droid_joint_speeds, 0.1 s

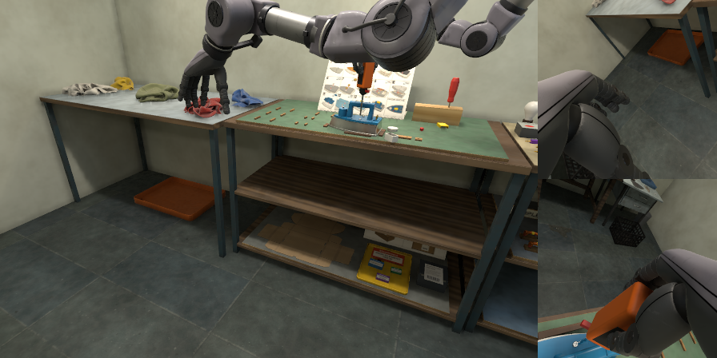R joints 26 9 92 43 -99 -55, 548 -233 1031, 0 -1 -100, 41 91 0, 37, tips 16 20 125, 23 71 126, 5 72 126, -12 62 121, -32 63 109. L joints 21 21 80 23 -65 -4, 592 425 985, 0 0 -100, -100 0 0, 96, tips 15 12 123, 26 -105 124, 5 -106 125, -16 -106 122, -40 -102 103. Torso joints 611. Base. Camera -43 846 1141, 65 -63 -43, -70 -72 1

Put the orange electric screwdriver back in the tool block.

[-0.08, 0.02, 0.09, 0.00, 0.06, 0.06, 0.78, 0.010, 0.052, -0.040, 0.000, -0.030, -0.020, 0.000, -0.020, -0.010, 0.000, -0.010, 0.000, 0.000, 0.000, 0.000, -0.02, 0.01, 0.02, 0.00, 0.00, 0.01, 0.00, 0.000, 0.000, 0.000, 0.000, 0.000, 0.000, 0.000, 0.000, 0.000, 0.000, 0.000, 0.000, 0.000, 0.000, 0.000, -0.001, 0.000, 0.000, 0.00]
